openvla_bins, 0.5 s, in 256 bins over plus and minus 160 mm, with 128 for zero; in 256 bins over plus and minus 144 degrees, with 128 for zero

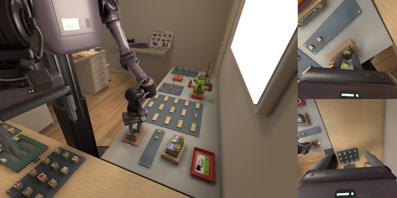R -223 68 314, -3 85 53, -51 44 -74, 110. L -71 166 738, -3 85 53, -92 19 -35, 30. Base. Camera 595, 3 -85 -53

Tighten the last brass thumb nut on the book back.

128 128 128 128 128 128 255 128 128 128 129 105 113 69 128 128 128
